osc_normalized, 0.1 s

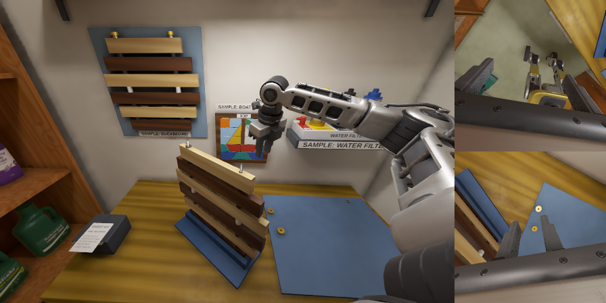R 455 -407 320, 18 -13 -97, 1 -99 14, 33. L 330 219 446, 0 0 -100, 0 -100 0, 110. Base. Head -32 29. Camera 117 -48 579, 74 -47 -48, -53 -85 0

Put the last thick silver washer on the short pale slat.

[-0.059, -0.117, -0.062, -0.013, -0.033, -0.091, 0.41, 0.000, 0.000, 0.000, 0.000, 0.000, 0.000, -1.00, 0.000, 0.000, 0.000, 0.000, 0.000]
